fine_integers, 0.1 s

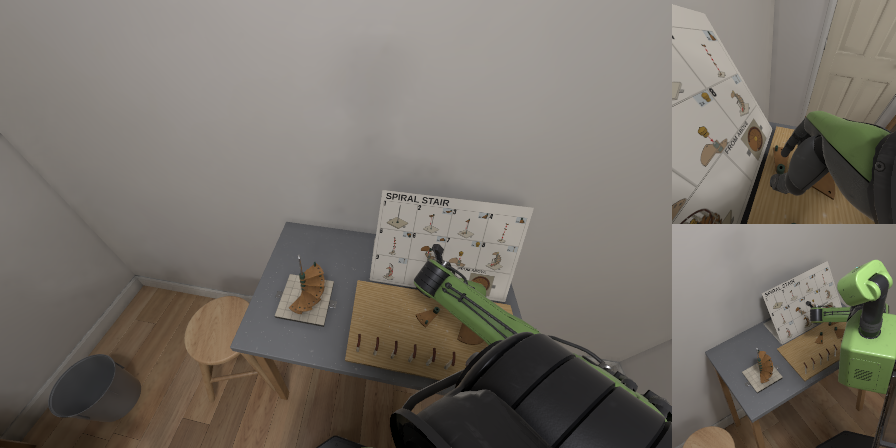R 295 -540 89, 27 -35 -90, -73 -68 4, 18, tips 15 24 125, 15 69 125, 6 44 74, -10 40 66. Base. Head -29 46. Camera 121 -39 775, 61 -33 -72, -48 -88 0
29549,-54038,8860,26275,-11348,5823,1788,1546,2373,12473,1536,6932,12517,629,4390,7395,-987,4045,6612,0,0,0,-4986,8007

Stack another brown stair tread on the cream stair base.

28276,-55771,7266,24954,-13084,5981,1824,1559,2365,12475,1533,6905,12510,615,4426,7333,-989,4045,6621,-2,0,-3,-4982,8008
